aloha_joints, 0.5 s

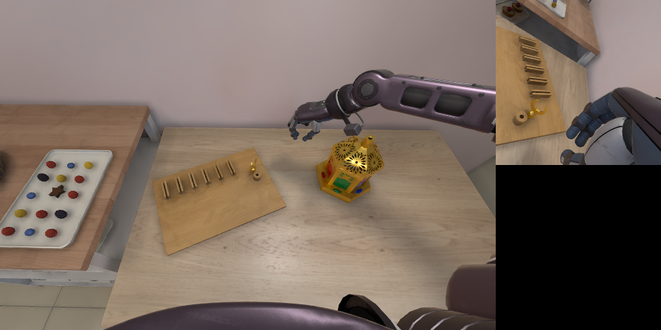R joints 98 54 -112 100 112 -39 -32, 501 -143 203, 1 3 -100, 42 91 4, 11, tips 13 28 103, 19 52 104, 5 52 104, -9 34 55, -18 33 49. Torso joints 669. Base. Head 0 56. Camera 122 -3 629, 56 0 -83, 0 -100 0
[1.710, 0.950, -1.950, 1.754, 1.960, -0.678, -0.557, 0.14, 0.013, 0.028, 0.103, 0.019, 0.052, 0.104, 0.005, 0.052, 0.104, -0.009, 0.034, 0.055, -0.018, 0.033, 0.049, 0.669, 0.000, 0.000, 0.000, -0.001, 0.976]

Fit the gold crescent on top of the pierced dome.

[1.628, 0.659, -2.085, 1.737, 1.524, -0.400, 0.015, 0.21, 0.013, 0.024, 0.104, 0.020, 0.054, 0.105, 0.005, 0.054, 0.105, -0.008, 0.034, 0.055, -0.018, 0.033, 0.051, 0.669, 0.000, 0.000, 0.000, -0.001, 0.976]
